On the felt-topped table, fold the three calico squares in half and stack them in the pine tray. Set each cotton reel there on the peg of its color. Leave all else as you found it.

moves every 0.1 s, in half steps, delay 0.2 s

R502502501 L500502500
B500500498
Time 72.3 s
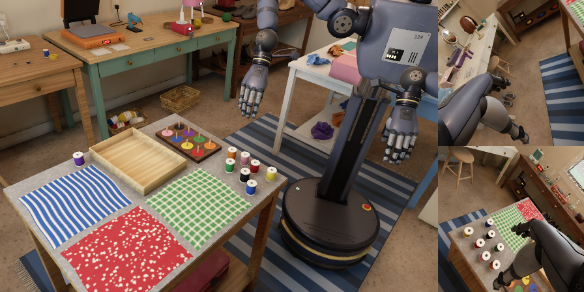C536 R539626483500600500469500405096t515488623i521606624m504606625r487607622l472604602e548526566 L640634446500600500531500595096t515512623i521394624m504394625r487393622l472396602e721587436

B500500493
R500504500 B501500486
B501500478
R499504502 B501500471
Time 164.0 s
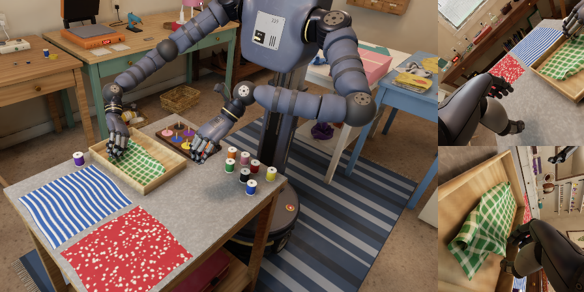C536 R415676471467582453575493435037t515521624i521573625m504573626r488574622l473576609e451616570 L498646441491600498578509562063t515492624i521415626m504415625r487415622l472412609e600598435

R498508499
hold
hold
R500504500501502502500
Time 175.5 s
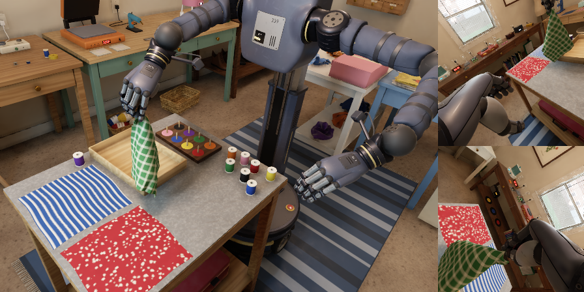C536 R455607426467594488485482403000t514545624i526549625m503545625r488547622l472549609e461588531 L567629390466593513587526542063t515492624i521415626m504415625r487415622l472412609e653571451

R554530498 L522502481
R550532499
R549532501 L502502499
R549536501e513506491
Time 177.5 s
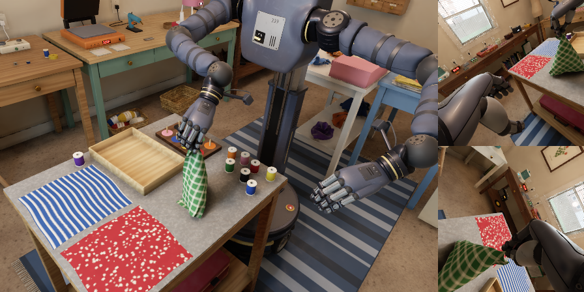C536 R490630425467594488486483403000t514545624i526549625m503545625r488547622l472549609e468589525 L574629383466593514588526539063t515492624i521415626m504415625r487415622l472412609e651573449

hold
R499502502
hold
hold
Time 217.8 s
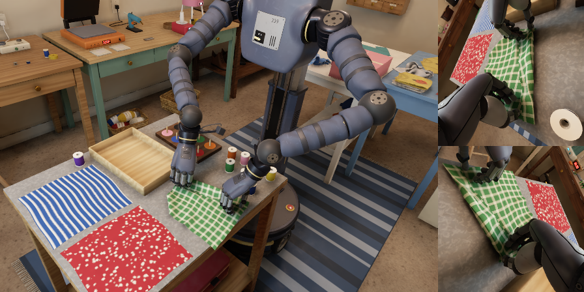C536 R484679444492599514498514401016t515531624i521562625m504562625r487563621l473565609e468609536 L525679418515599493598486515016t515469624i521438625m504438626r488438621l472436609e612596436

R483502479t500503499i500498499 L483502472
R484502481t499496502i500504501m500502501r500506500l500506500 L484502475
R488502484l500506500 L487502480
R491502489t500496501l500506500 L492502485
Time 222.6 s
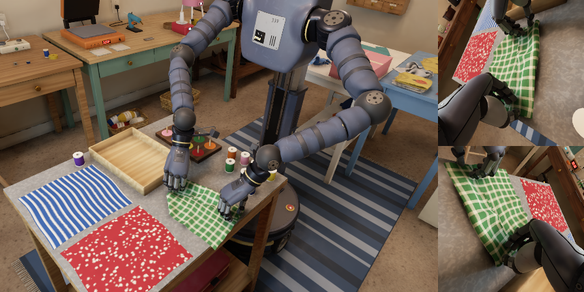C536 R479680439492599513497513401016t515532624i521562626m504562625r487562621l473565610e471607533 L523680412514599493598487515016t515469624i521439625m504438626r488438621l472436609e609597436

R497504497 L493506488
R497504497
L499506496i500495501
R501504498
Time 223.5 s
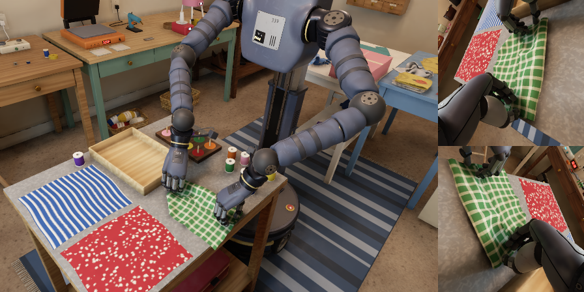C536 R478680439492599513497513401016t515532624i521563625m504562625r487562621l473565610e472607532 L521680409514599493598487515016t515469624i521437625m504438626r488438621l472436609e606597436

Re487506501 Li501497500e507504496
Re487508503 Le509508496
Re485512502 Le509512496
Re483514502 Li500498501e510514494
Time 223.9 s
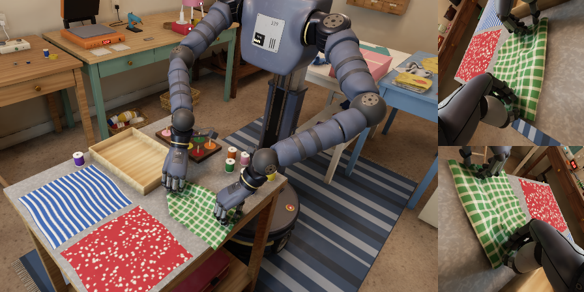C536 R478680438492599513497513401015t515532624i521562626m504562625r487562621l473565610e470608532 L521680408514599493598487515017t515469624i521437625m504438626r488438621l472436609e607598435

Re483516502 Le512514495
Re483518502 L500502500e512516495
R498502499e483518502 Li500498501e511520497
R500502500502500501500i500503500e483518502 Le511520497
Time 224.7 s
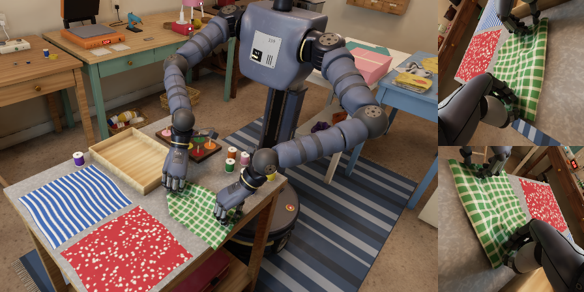C536 R478680438492599514497513401016t515532624i521563625m504562625r487562621l473565610e465617533 L521679408514599493598487515016t515469624i521437626m504438626r488438621l472436609e611606433

Ri500501500e487520501 Le509524498
Re490518499 Le507524498
Re490516499 Li500498500e507522498
R500504500e490516497 Le505524497
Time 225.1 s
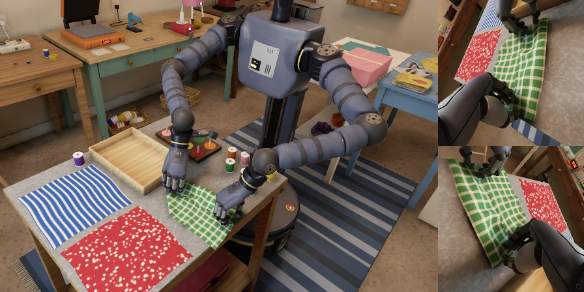C536 R478680438492599514497513401016t515532624i521563625m504562625r487562621l473565610e462624533 L521679408514599493598487515016t515469624i521438626m504438626r488438621l472436609e613613433

Ri500500501e492516498 L502504501e505522497
Re494514498 Le504518499
Re494512498 Le502516499
R500506500i501500500e494510498 L500506500i499499500e502514499
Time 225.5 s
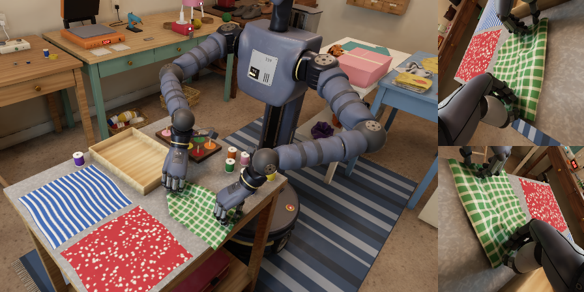C536 R478680438492599514497513401016t515532624i521563626m504562625r487562621l473565610e460627533 L521679408514599493598487515016t515469624i521437625m504438626r488438621l472436609e614618433

Re496506499 Le501510498
Ri500500499 Li500499500
Re498502499 Li500499500e500504500
hold
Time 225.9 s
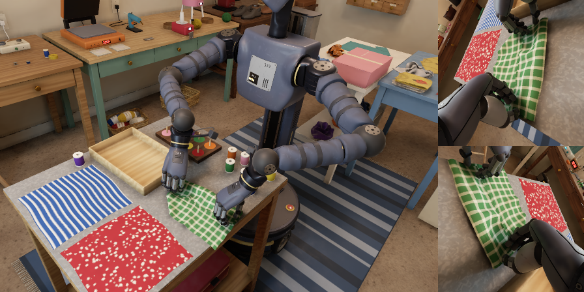C536 R478680438492599514497513401016t515532624i522562626m504562625r487562621l473565610e459630533 L521680409514599493598487515016t515469624i520438625m504438626r488438621l472436609e614621432

hold
Ri500499500 Li500500501
hold
Ri500499501 Li501500501
hold
R499504498 L501506498
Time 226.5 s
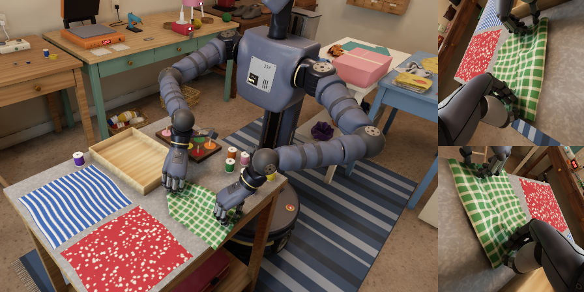C536 R478680439492599514497514401015t515532624i521562625m504562625r487562621l473565610e459631533 L521679408514599493598487515016t515469624i521438626m504438626r488438621l472436609e614622432

R497504495i500501500 L497508497
R492504492 L494508492
R489504489 L491508487i500499500
R488504484 L488506482
R489504480i500502500 L487506480i500496500
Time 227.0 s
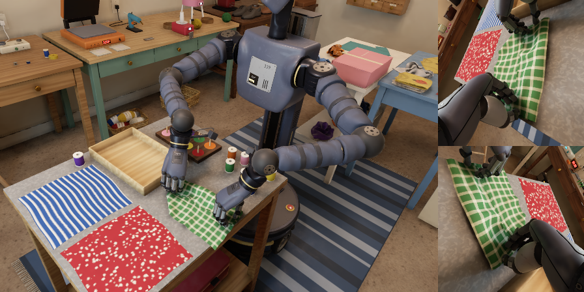C536 R478680438492599514497514401015t515532624i521561625m504562625r487562621l473565610e460630532 L520680408514599493598487515015t515469624i521440626m504438626r488438621l472436609e614622432

R487504480 L483506477
R483504479i501503500 L484506475
R483504477i501503501 L483504472i499495501
R483504477 L483504472
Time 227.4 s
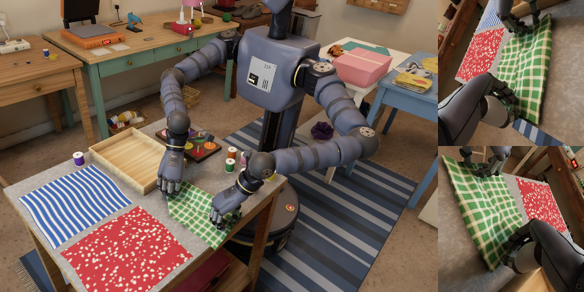C536 R474680434492599514497514401015t515532624i521561625m504562625r487562621l473565610e463630529 L517680403514599493598487515015t515469624i521440624m504438625r488438621l472436609e609623431

R485504477 L483506471i500495502
R483504477i500503501e517478482 L483506471
R484506475e522476479 L482506468
R482506474i499503501e527480478 L482508466
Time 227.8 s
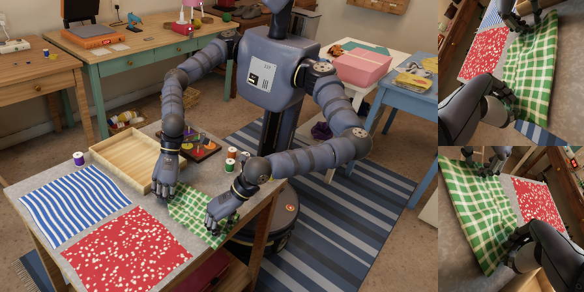C536 R472680430492599514497514401015t515532624i522561625m504562625r487562621l473565610e466629526 L514680398514599493598487515016t515469624i521438625m504438625r488438621l472436609e604624431

R484504475 L484508467
R485504477 L486508469
R491506481 L488508474
R493506486 L493508481
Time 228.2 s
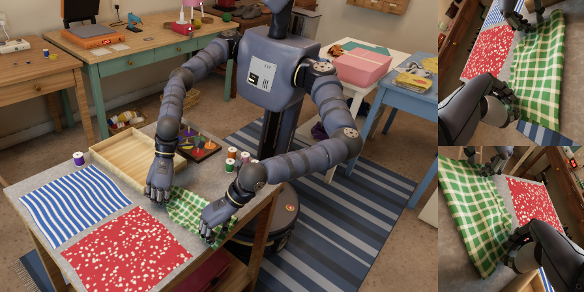C536 R468680425492599514497514401016t515532624i521562626m504562625r487562621l473565610e472625521 L510680392514599493598487515016t515469624i521438625m504438625r488438621l472436609e598624431

R494506492 L495508488
Li500495501
hold
Ri501503500 Li500494501
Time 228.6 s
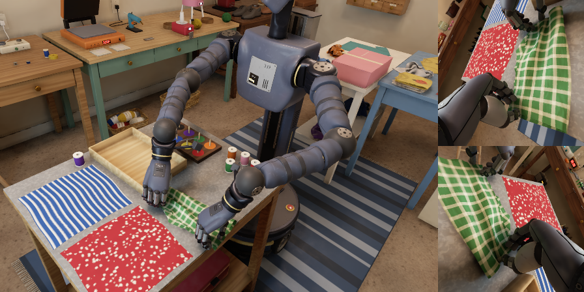C536 R467680422492599514497514401015t515532624i521562626m504562625r487562621l473565610e478624518 L508680388514599494598487515016t515469624i521439625m504438625r488438621l472436609e594624431

hold
R499502498 L501504498i500494502
R499496498 L501500498
R501490498 L499492498
R501484498i500499500 L498486499
R500480500 L499480502i500501500
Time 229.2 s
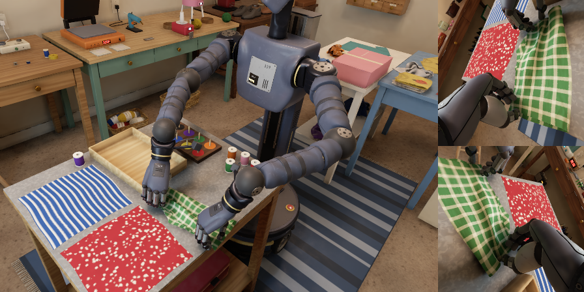C536 R466679422492599514497514401017t515532624i522564625m504562625r487562621l473565610e477623518 L508679388514599493598487515017t515469624i521435626m504438625r488438621l472436609e594624431

R501480502t500497500i499500500m500502500r500503500l500502500 L501478504500498500500t500501500i500502499m500499500r500498500l500498500
R505480503496504499500 L504480509499492502500t500502500m500498500r500497500l500497500
R509480506494508498500m500502500e464486519 L508482517499484504500t500501500i500502499r500498500l500498500
R513482512494510498500t500497500i500503500m500504500r500503500l500503500e458482524 L512482526500478506500t500504500i500497499m500496500r500496500l500496500
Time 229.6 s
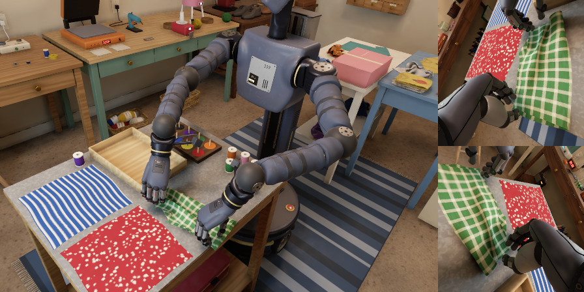C536 R466675422492599514497514401017t515531624i521563625m504563625r487563621l473565610e476622518 L508675388514599493598487515018t515469624i521435627m504438626r488437621l472435609e594623431

R519484515492510498500t500499500i500502500m500502500r500502500l500502500e460488524 L513482530500472508500t500501500i500499500m500499500r500499500l500499500e546480498
R520488518492512498500t500495500i500505500m500505500r500505500l500505500 L514486533499470510500t500506500i500495500m500495500r500495500l500495500
R520492518493514496500t500498500i500502500m500501500r500501500l500502500 L515490535499470510500t500502500i500499500m500499500r500499500l500499500
R521498516493512496500t500495500i500505500m500504500r500504500l499504500 L515498535500470508500t500505500i500495500m500495500r500495500l500495500
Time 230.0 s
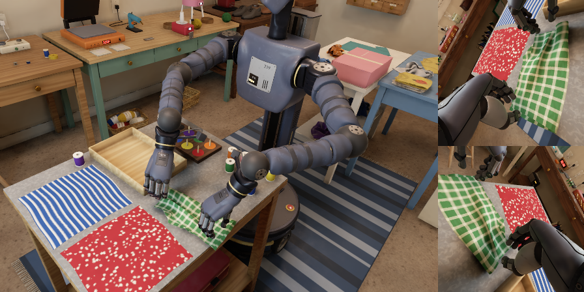C536 R470670424494599509489508401024t515527624i521566625m504567625r487567621l473569610e466620524 L511670393510599495594492533023t515472624i521434626m504434625r487434621l472431609e605619431

R519500515492510498500m500503500 L513500530500470508500
R517502515492512498500 L513502530500472508500
R517504515493512496500 L513504530500474506500
R517506515493510496500 L513506530500474506500
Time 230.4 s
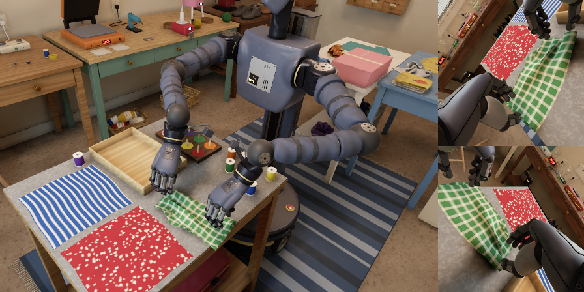C536 R474669427496600504482503402032t515523624i521571625m504570625r487571621l472573610e462621527 L513669400505600496586498551032t515476624i521429626m504430626r487429621l472427609e610619431

R517506513492510498500 L511506528500474508500
R515506512492510498500 L512508526500476506500
R514506510494508498500 L510508523501480504500
R508508508496506499500 L508508517501484504500
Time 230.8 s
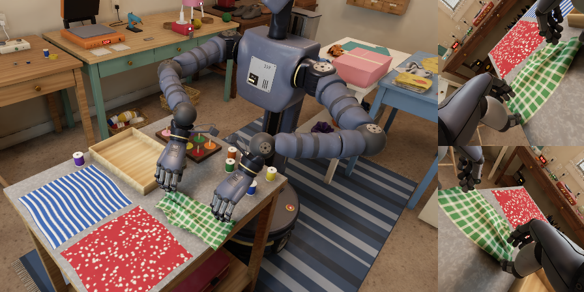C536 R477670430498600498473498404034t515522624i521572625m504571625r487572621l472573610e459622531 L516670406500600496575503566034t515477624i521428626m504429626r487428621l472426609e615620432

R507508506498504499500 L505506512501488504500
R505506503 L502504507
hold
hold
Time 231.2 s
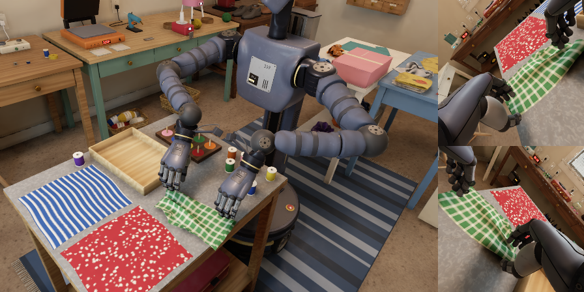C536 R480671431499600495468495405034t515522624i521572625m504571625r487572621l472573610e458624532 L518671410497600496565505576034t515477624i521428626m504429626r487428621l472426609e617621433

R501504504 L499506502
R502508507 L501508504
R503512511e492494508 L500512506
R503516511 L500514506
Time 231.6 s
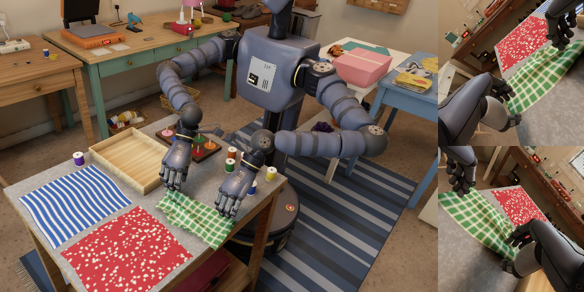C536 R480671432499600495469495405034t515522624i521572625m504571625r487572621l472573610e458624533 L518671410497600497565505576034t515477624i521428626m504429626r487428621l472426609e617621433

R502516509500502500500 L500518506
R502518507 L500518506498498499500
R501518504 L501518504
R500520500 L499518502500500500500
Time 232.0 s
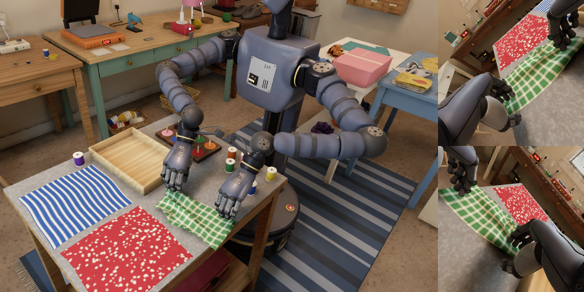C536 R481674434499600495468495405034t515522624i521572625m504571625r487572621l472573610e457625534 L518674412497600496565505576034t515477624i521428626m504429626r487428621l472426609e617623433

R497520495 L500518500
R498518493 L500518500e498496499
R496516493 L500518500e498496499
R494516490 L500516500e500500500
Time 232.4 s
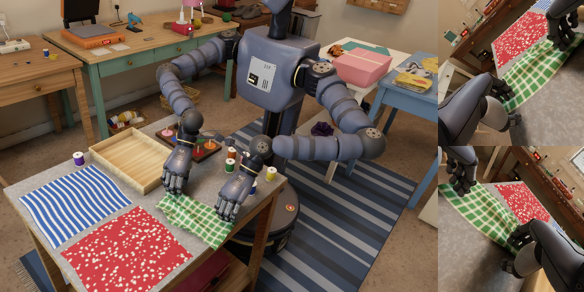C536 R481678433499600495468495405034t515522624i521572625m504571625r487572621l472573610e457627534 L518678412497600496565505576034t515477624i521428626m504429626r487428621l472426609e616624433

R496514491 L500514500
R498510491 L501510498
hold
L500508500
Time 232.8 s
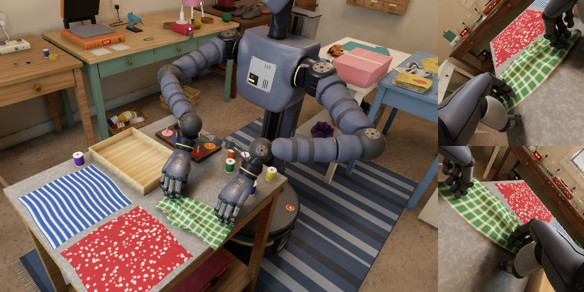C536 R480680432498600495468495405034t515522624i521572625m504571625r487572621l472573610e458628533 L518680412497600496565505576034t515478624i521428626m504429626r487428621l472426609e616624433

R498506499
Rt501501500
hold
R499508498502500499500 L501508498503500497500
R499508498507500498500t500504500i500497500m500498500r500498500l500498500 L499510498505500495500t501499500i500501500m500501500r500504500l500504500
R499508496t501506499r500494500l500494500 Lt501495499i500504499m500502499r500507500l500507500
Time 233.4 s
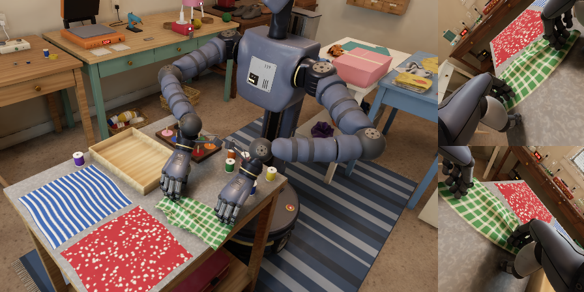C536 R480680431499600496468496405035t515521624i521572625m504571625r487572621l472573610e459628532 L518680412498600497565504576034t515477624i521428626m504429626r487428621l472426609e616624433

R497508495t501512498i500494499m500497499 L497508495t501489498i500506499m500503499
R497508495t501518496i500490498m500495499r500495500l500495500 L497508495t501483496i500509498m500504499
R497506495t501515496m500495499r500497500 L497508495t501485496i500508498m500504499
R497506497t499495502i500500501m500499501r500499500l500499500 L497508497t501487496i500509498m500505499r500502500l501502500
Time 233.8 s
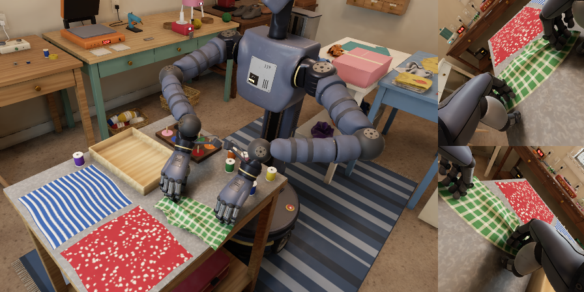C536 R480681430499600498468498405023t516530623i521567625m504568624r487566621l472568610e460628531 L517680411499600498565502576024t516471623i521432625m504431625r487434621l472432609e615624433

R499506498t499492503i500502501m500502501r500497500l500497500 L497506497t499509503i500499501m500501501r500502500l501503500
R499504496500500500500t500499501i500499500m500500501 L497504497t499509505i500499502m500502502r500502500
R497506495t500501501i500497501m500497501r500496500l500496500 L497504497500500500500t499508504i500499502m500502502r500503500l500503500
R497506495498500499500 L497506495t500500501i500501501m500503501r500503500
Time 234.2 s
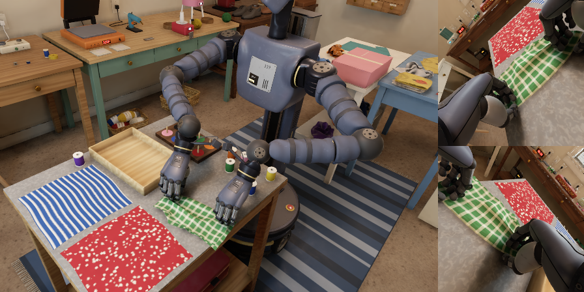C536 R479681430499600498468498405017t515533623i521563625m504565624r487563622l472565610e461628530 L517681411499600498565502576011t516464622i521439624m504436624r487437621l473435609e614625433

R497506495t499500502i500497501m500497501r500496500l500497500 L497508495498500501500t500499500i500501500m499500500r500505500l500504500
R497506495t500502500i501498500m500496500 L497508495t501490497i500504499m500502499r500504500l500504500
R498508493498500501500t500504500i500496500m500495500r500496500l500496500 L497508495t501486496i500506498m500503499r500503500
R496508493i500497500m500495500 L496508493t502482494i500508497m500505498
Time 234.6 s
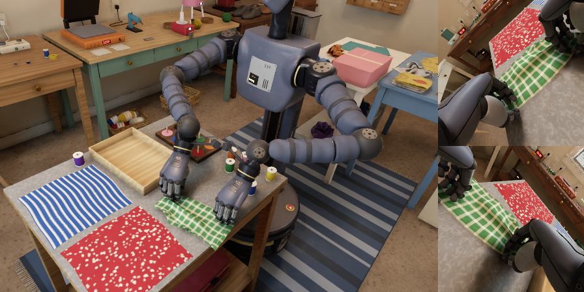C536 R479680429499600497468497405011t515534625i521559626m504561625r487559622l472561610e461628530 L516680410498600497565504576013t515467624i521439625m504439625r487441621l473439609e614625433

Rt500505499i500497499m500500499r500495500l500495500 L497506495498500501500t501485494i499508497r500501500l500501500
R497508497t501513496i500493498m500498499r500495500l500495500 Lm500503499r500501500l500501500
R499508498498500501500t502520492i499490496m500496498 L499504498t499508504i500499502m500501502r500505500l500505500
R499506498t502521491i499490496m500495498 Lt500508505
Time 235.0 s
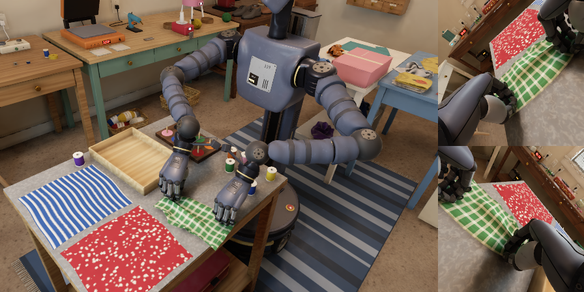C536 R478680428499600496468495405001t516539624i521554625m504557624r487553622l472556610e462628530 L515681409497600496565505576000t515453620i520444623m504444623r487443621l472441609e613625433

Rt502515493 Lt500505504i501500502m500502502r500505500l500505500
Lt500499501i500502501m500503501r500505500l500505500
Ri500490496 Lt500497501i500504501m500504501r500505500l500505500
Lt500496500i500505500m500505500
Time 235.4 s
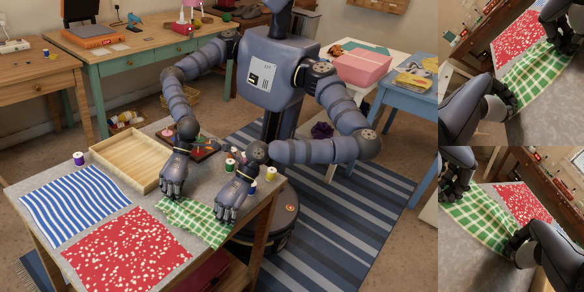C536 R478681427498600494468494405000t514546621i521553625m504554623r487552622l472554610e462629530 L515680409497600496565505576000t515458624i521445625m504446625r487449622l472447609e613625433

Lt500495500i500507499m500506500
Lt501495498m500502499
Lt502485494i499510496m500504497
Lt503474490i498515494m501507496
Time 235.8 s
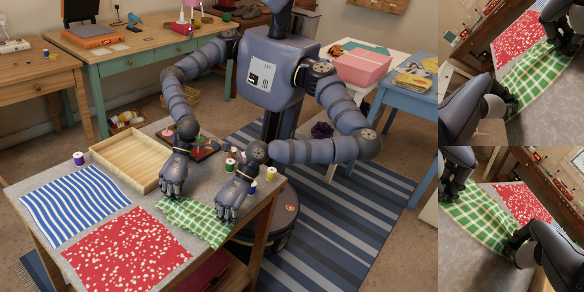C536 R478681427498600494468494405000t514547621i522553625m504554623r487552622l472554610e461629530 L515680409497600496565506576000t515458625i521448626m504450626r487453622l472451609e613625433

Lt503472489i498516493m501508497
R501504498
R501502498 L501506496
R501498498t503512495 L501502498t504475489i499516493
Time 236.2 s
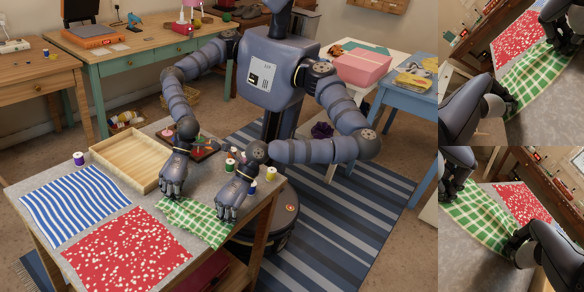C536 R478681427498600494468494405000t514547621i522553625m504554623r487552622l472554610e461629530 L515680409497600496565505576000t513455625i520449626m504452625r487453622l472451609e613625433

R501494498t502507497i499494497m500499500r500501500l500501500 L501496498t503483493i499511495m500503498r500498500l500498500
R501488498t501495501i499502499m500504501r500506500l500505500 L501490498t502493497i500506498m500500499r500497500l500497500
R500486500t501486503i500508501m500508502r500511500l500507500 L500486500t502510499i501494499m500491500r500486501l500490500
R499484502m500506502r500508500l500505499 L499484502t501503500i501501499m500497500r500496500l500496500
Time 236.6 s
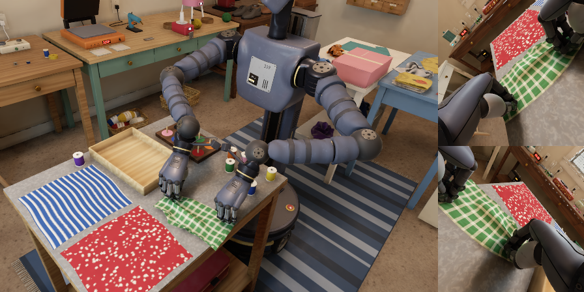C536 R478680427498600495468494405000t514546621i522553625m504554623r487552622l472554610e461628530 L515680409497600496565505576000t514455625i520448626m504451626r487452621l472450609e613625433

R498486501t500485502i500511501m500510501r500510500l500508500 L500486500t501510500i501492500m500491501r500492500l500493500
R498488499t500494501i499504500m500503500r500504500l500507500 L500490500t500504500i501496500m500496500r500498499
R501490498502500499500t500490501i499510500m500509500r500510500l499513500 L499492498t500512500i500489500m500489500r500489500l500490500
R499492498t500497500i500503500m500503500r500503500l500505500 L497492497t500503500i500498500m500498500r500497500l500496500
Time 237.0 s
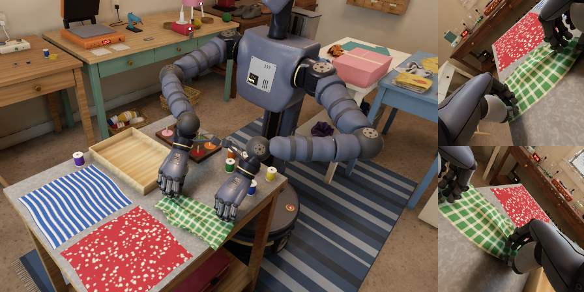C536 R478676427498600494468494405018t515531624i522564625m504564625r487564622l472563609e461627530 L515676409497600496565505576004t515463625i521443626m504444626r487443622l472442609e614624432

R497492495502500499500t500490500i500509500m500509500r500509500l500510500 L495492497502500499500t500509500i500491500m500491500r500491500l500491500
R495494495 L493494494t500513500i500487500m500487500r500489500l500488500
R497494495504500499500 L494496492502500499500l500488500
R497496495i500502500m500502500 L495498495502500499500r500493500l501492500
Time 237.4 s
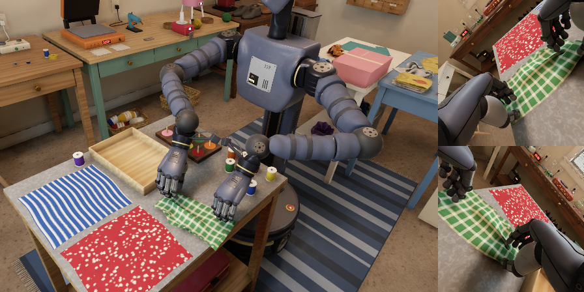C536 R478674426499600496468496405037t515521624i521573625m504573625r487574622l472576610e462625529 L514674408498600497565504576027t515474625i521432626m504432626r487432622l472430609e612623432

R497496495502500501500 L495498495502500499500
L497500497502500499500
R498500499 L498502499
Re499486498
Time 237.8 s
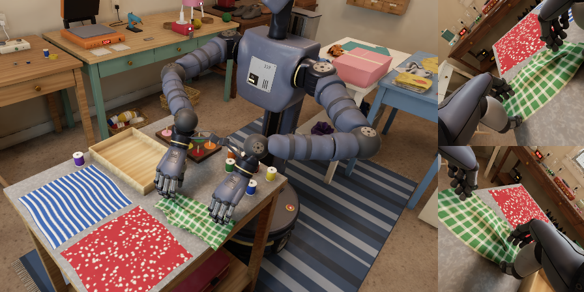C536 R477673426499600498468498405041t515518624i521575625m504575625r487576622l472578609e463624528 L513673406499600499565502576042t515482625i521425626m504425626r487425622l473423609e611622432

hold
hold
hold
hold
